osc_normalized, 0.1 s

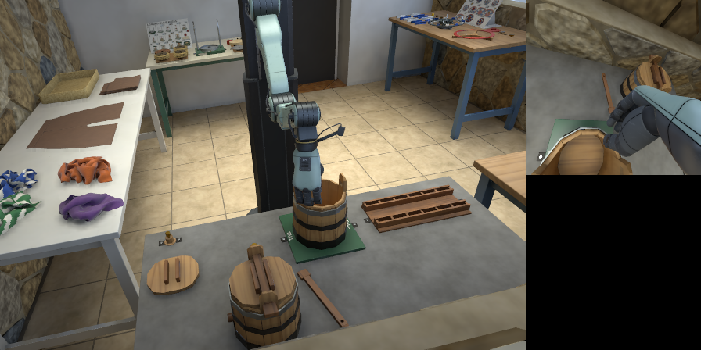R 680 146 241, -34 17 -92, 90 -23 -37, 16, tips 19 38 149, 27 74 150, 5 73 150, -17 74 145. Base. Camera 1584 55 935, -83 -7 -56, -3 100 -8

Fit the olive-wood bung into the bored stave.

[-0.001, 0.000, 0.039, 0.000, 0.000, 0.000, 0.72, 0.000, 0.000, 0.000, 0.000, 0.000, 0.000, 0.000, 0.000, 0.000, 0.000, 0.000, 0.000, 0.000, 0.000, 0.000]
